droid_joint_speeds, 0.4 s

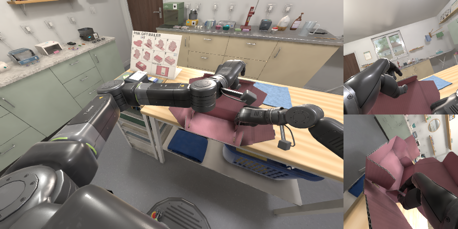R joints 75 45 -75 95 93 -47 -54, 541 -104 902, 39 9 -92, 1 99 11, 0, tips 12 42 121, 17 53 124, 7 45 63, -10 42 56, -22 42 51. L joints 82 28 -77 115 2 -66 93, 559 -33 1109, 66 -43 -61, -68 1 -74, 17, tips 15 -25 124, 15 -69 125, 7 -43 74, -9 -40 67, -22 -40 59. Torso joints 265. Base. Head 24 44. Camera 96 33 1354, 61 29 -73, 41 -91 -3

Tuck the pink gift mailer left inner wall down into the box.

[0.00, 0.00, 0.00, 0.00, 0.00, 0.00, 0.00, 1.00, 0.000, 0.000, 0.000, 0.000, 0.000, 0.000, 0.000, 0.000, 0.000, 0.000, 0.000, 0.000, 0.000, 0.000, 0.000, 0.05, 0.07, 0.08, 0.13, 0.21, -0.10, -0.05, 0.83, 0.000, 0.000, 0.000, 0.000, 0.000, 0.000, 0.000, 0.000, 0.000, 0.000, 0.000, -0.002, 0.002, 0.002, 0.002, 0.000, 0.000, 0.000, 0.000, 0.00, 0.00]
